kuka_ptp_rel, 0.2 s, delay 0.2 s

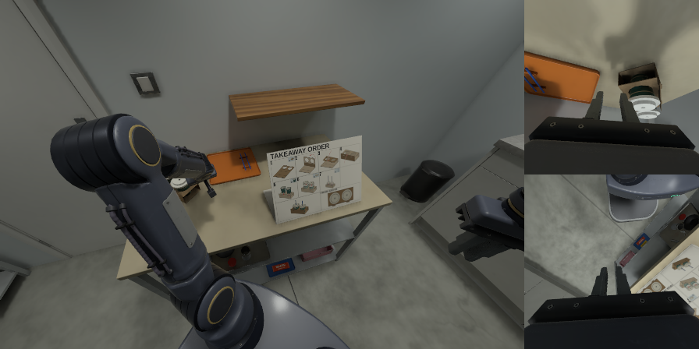R joints -10 -1 7 92 -19 95 16, 356 -234 318, 0 0 -100, 0 100 0, 14. L joints -1 8 -40 118 -72 22 82, 370 531 110, 30 51 -81, -87 50 -1, 30. Torso joints 427. Base. Camera 42 41 664, 62 35 -70, 49 -87 0

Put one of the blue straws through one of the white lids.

R: PTP_REL {A1 -0.01, A2 -0.01, A3 0.01, A4 -0.08, A5 0.00, A6 0.08, A7 -0.01}
L: PTP_REL {A1 -0.82, A2 5.49, A3 2.86, A4 -2.62, A5 -4.97, A6 0.12, A7 7.88}
L: GRIP(14.4)
